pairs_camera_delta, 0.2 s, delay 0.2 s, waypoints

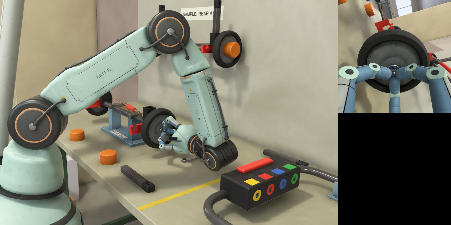R -13 59 1038, -59 -22 77, 58 -78 23, 8, tips 0 -15 133, 10 5 134, -8 5 134. Base. Camera 422, 2 -97 -25

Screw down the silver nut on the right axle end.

position x=-2 y=+1 z=+2 rotation rx=-32.8 ry=-12.0 rz=+42.6 grip=-8 thumb thumb_x=+0 thumb_y=+9 thumb_z=-5 index index_x=-11 index_y=-5 index_z=-9 middle middle_x=+10 middle_y=-6 middle_z=-9 | base forward=+0 left=+0 turn_left=+0.0
